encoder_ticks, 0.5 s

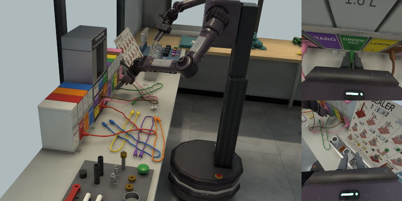R joints 49 100 -65 123 -35 15 68, 442 -301 1014, 43 51 -74, 76 -64 0, 24. L joints 29 37 -53 87 -19 -49 74, 612 178 825, 64 0 -77, -1 -100 0, 14. Torso joints 784. Base. Camera 197 1941 1620, 11 -89 -44, -99 -14 5
2602,3183,1312,3442,1652,2215,2822,24,2382,2472,1446,3041,1836,1496,2896,14,784,0,0,2048

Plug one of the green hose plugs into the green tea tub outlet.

2602,3168,1316,3429,1641,2214,2821,24,2419,2434,1435,2960,1861,1534,2859,0,784,-1,0,2049
